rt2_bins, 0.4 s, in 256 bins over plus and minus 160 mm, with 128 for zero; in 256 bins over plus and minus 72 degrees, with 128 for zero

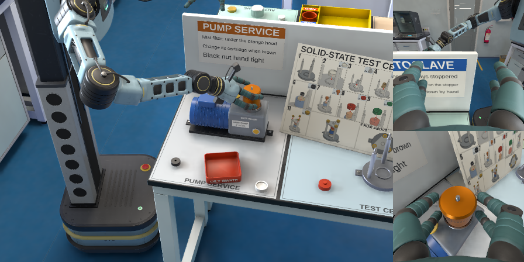R 588 -254 960, 74 39 -55, 47 -89 0, 62, tips 19 -39 131, 19 39 132, -19 38 131, -19 -38 131. L 441 110 1093, -22 -97 -11, -98 22 -1, 112, tips 19 66 131, 19 -66 131, -19 -66 131, -19 66 131. Base. Camera 503 -1634 2050, -5 74 -67, 100 3 -5

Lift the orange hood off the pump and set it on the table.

0 128 128 128 128 128 128 124 128 132 128 128 124 128 128 124 128 128 133 128 128 128 128 128 128 128 0 128 128 128 128 128 128 128 128 128 128 128 128 128 128 128
